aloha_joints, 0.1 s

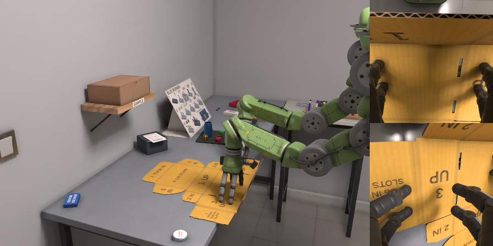R joints 12 5 33 62 74 -132 -49, 526 -185 892, 1 44 -90, -1 90 44, 57, tips 18 -35 146, 18 37 146, -18 37 146, -18 -37 146. L joints -18 -5 44 62 44 -125 -28, 489 65 875, 1 0 -100, 0 100 0, 126, tips 18 75 146, 18 -74 147, -18 -74 147, -18 74 146. Torso joints 789. Base. Camera 193 1173 1525, 38 -87 -31, -92 -40 -2
[-0.315, -0.085, 0.774, 1.081, 0.768, -2.190, -0.486, 1.00, 0.018, 0.075, 0.146, 0.018, -0.074, 0.147, -0.018, -0.074, 0.147, -0.018, 0.074, 0.146, 0.214, 0.095, 0.571, 1.090, 1.297, -2.299, -0.848, 0.45, 0.018, -0.035, 0.146, 0.018, 0.037, 0.146, -0.018, 0.037, 0.146, -0.018, -0.037, 0.146, 0.789, 0.000, 0.000, 0.000]

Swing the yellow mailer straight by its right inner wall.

[-0.312, -0.090, 0.754, 1.080, 0.762, -2.167, -0.505, 1.00, 0.019, 0.072, 0.148, 0.018, -0.074, 0.147, -0.018, -0.073, 0.147, -0.018, 0.073, 0.147, 0.220, 0.092, 0.562, 1.081, 1.307, -2.294, -0.854, 0.55, 0.019, -0.048, 0.147, 0.018, 0.037, 0.146, -0.018, 0.037, 0.146, -0.018, -0.043, 0.147, 0.787, 0.000, 0.000, 0.000]
